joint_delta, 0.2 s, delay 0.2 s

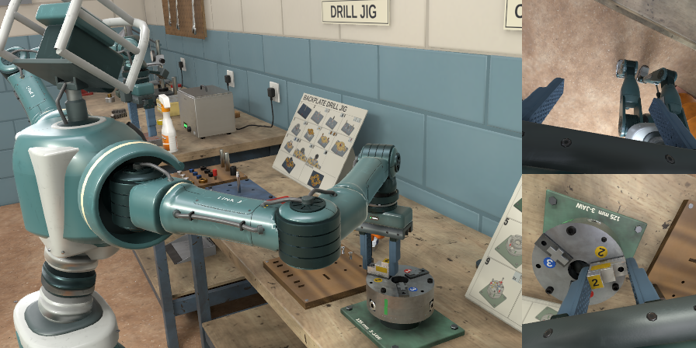R joints 85 68 -83 99 -92 92 10, 453 -368 116, 0 0 -100, -36 93 0, 44. L joints 16 122 13 127 -47 93 -143, 269 318 312, 0 0 -100, 0 -100 0, 110. Torso joints 396. Base. Camera -233 -1080 628, 50 81 -31, 84 -54 -7

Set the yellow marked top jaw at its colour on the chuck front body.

R497501499499502496498515 L501500500500500500500500 B500500500
